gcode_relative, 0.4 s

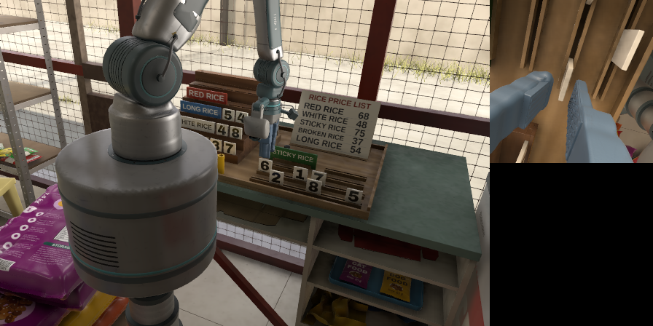R 393 -152 85, 0 0 -100, -100 -1 0, 20. Base. Camera -620 -513 594, 82 35 -45, 41 -91 5

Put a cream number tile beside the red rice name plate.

G91 G1 X3.2 Y0.5 Z-31.8
